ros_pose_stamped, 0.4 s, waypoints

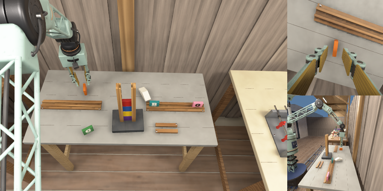R 961 100 101, -1 0 -100, -17 99 0, 45. Base. Camera 232 -202 1017, 57 -4 -82, -2 -100 4
pose: {position: {x: 0.9611, y: 0.1003, z: 0.1011}, orientation: {x: 0.084, y: -0.996, z: 0.001, w: 0.003}}
gripper: {position: 0.0450}
base: {forward: 0.0000, left: 0.0000, turn_left: 0.000}

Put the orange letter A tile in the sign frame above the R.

pose: {position: {x: 0.9610, y: 0.1007, z: 0.0661}, orientation: {x: 0.086, y: -0.996, z: -0.001, w: -0.001}}
